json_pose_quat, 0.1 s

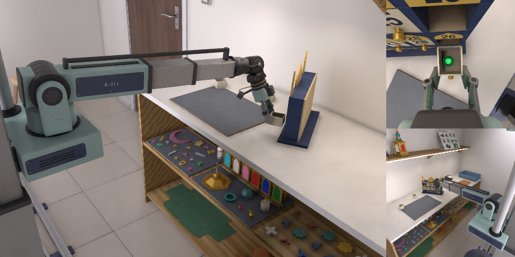R 851 -169 84, 21 -36 -91, -87 -49 0, 45. Base. Camera -218 -1088 801, 52 70 -49, 81 -59 1
{"arm": {"position": [0.851, -0.169, 0.084], "rotation": [0.107, 0.844, -0.492, 0.184], "gripper": 0.045}, "base": [0.000, 0.000, 0.000]}

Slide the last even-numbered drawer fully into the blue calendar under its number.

{"arm": {"position": [0.860, -0.184, 0.084], "gripper": 0.040}}
